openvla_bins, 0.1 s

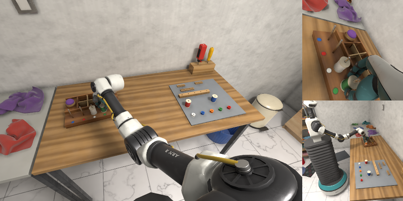R -269 33 803, -4 72 69, -86 -37 34, 25, tips 15 25 124, 23 64 126, 6 65 125, -10 43 56, -22 42 51. Base. Head -37 43. Camera 1452, 2 -71 -70

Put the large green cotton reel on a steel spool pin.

128 128 128 128 128 128 24 127 126 129 128 128 128 128 130 129 128 128 128 128 128 128 128 128 128 128 128
